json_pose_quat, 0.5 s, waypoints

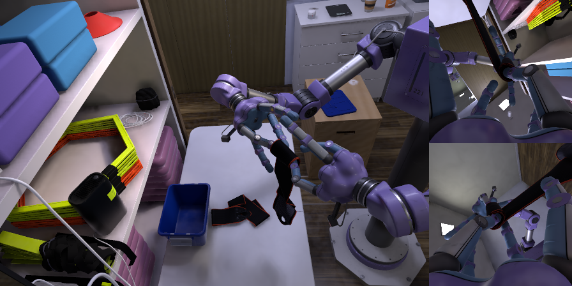R 683 -127 546, 0 97 -22, -99 -4 -16, 1, tips 0 -11 182, 115 0 177, 1 10 184, -116 0 177. L 677 -55 558, 0 -97 -22, 96 7 -29, 25, tips 0 22 178, 146 0 157, 0 -22 179, -145 0 159. Camera 1078 303 1140, -30 -66 -69, -83 54 -15
{"right": {"position": [0.683, -0.127, 0.546], "rotation": [0.474, -0.597, 0.506, 0.403], "gripper": 0.001, "thumb": [0.000, -0.011, 0.182], "index": [0.115, 0.000, 0.177], "middle": [0.001, 0.010, 0.184], "ring": [-0.116, 0.000, 0.177]}, "left": {"position": [0.677, -0.055, 0.558], "rotation": [0.369, 0.464, 0.630, -0.501], "gripper": 0.025, "thumb": [0.000, 0.022, 0.178], "index": [0.146, 0.000, 0.157], "middle": [0.000, -0.022, 0.179], "ring": [-0.145, 0.000, 0.159]}}

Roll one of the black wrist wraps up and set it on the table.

{"right": {"position": [0.682, -0.126, 0.546], "gripper": 0.000, "thumb": [0.000, 0.003, 0.174], "middle": [0.000, -0.009, 0.174], "ring": [-0.116, 0.000, 0.176]}, "left": {"position": [0.677, -0.053, 0.547], "rotation": [0.477, 0.599, 0.505, -0.397], "gripper": 0.016, "thumb": [0.000, 0.018, 0.178], "middle": [0.000, -0.016, 0.179], "ring": [-0.146, 0.000, 0.158]}}
